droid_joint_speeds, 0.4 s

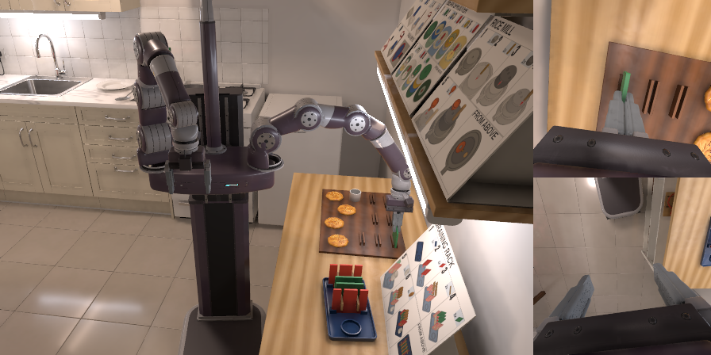R joints -27 7 5 114 0 54 27, 347 -37 389, 0 0 -100, 0 100 0, 94. L joints 89 62 23 57 18 41 66, 113 677 75, 21 -4 -98, -17 -98 0, 5. Torso joints 832. Base. Camera 1459 144 998, -89 3 -46, 4 100 0

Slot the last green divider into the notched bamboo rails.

[0.00, 0.00, 0.00, 0.00, 0.00, 0.00, 0.00, 0.00, -0.04, -0.34, 0.06, 0.26, -0.03, 0.03, -0.04, 1.00, 0.000, 0.000, 0.000, 0.000]
